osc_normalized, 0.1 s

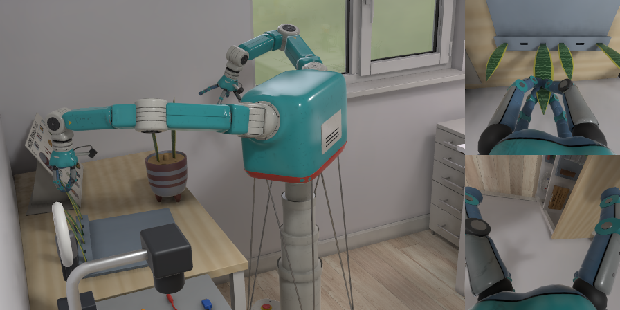R 418 -195 256, 36 9 -93, 89 27 37, 126, tips 0 -94 107, 94 0 109, 0 95 109, -95 0 109. L 512 614 206, 6 5 -100, -100 1 -6, 3, tips 0 7 122, 9 0 123, 0 -9 123, -9 0 123. Base. Camera -779 1820 920, 47 -81 -35, -88 -48 -5

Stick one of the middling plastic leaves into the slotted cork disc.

[0.000, 0.000, 0.000, 0.000, 0.000, 0.000, -1.00, 0.000, 0.000, 0.000, 0.000, 0.000, 0.000, 0.000, 0.000, 0.000, 0.000, 0.000, 0.000, -0.001, -0.001, 0.037, 0.000, 0.000, 0.000, 1.00, 0.000, 0.000, 0.000, 0.000, 0.000, 0.000, 0.000, 0.000, 0.000, 0.000, 0.000, 0.000, 0.000, 0.000, 0.000]
